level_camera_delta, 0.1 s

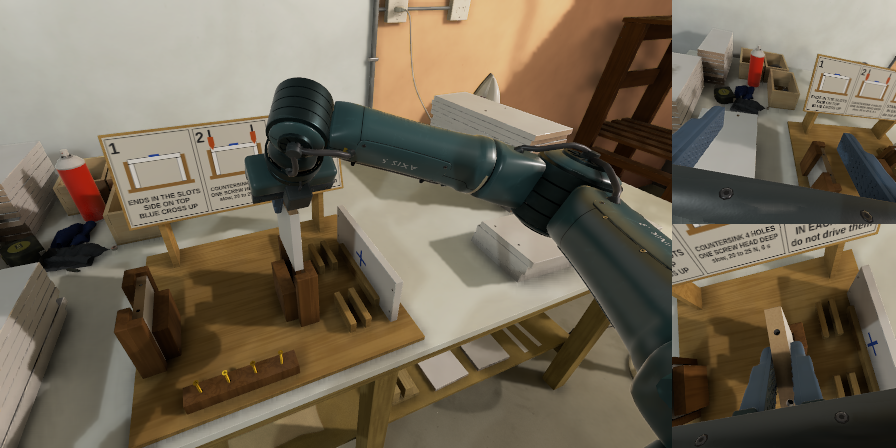R -81 278 446, -22 82 54, 93 0 37, 15. L -434 169 187, -17 30 94, 98 -3 19, 110. Base. Head -22 36. Camera 513, 0 58 81, 100 0 0

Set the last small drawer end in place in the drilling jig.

R501504500500500500485 L500500500 B500500500 E500500
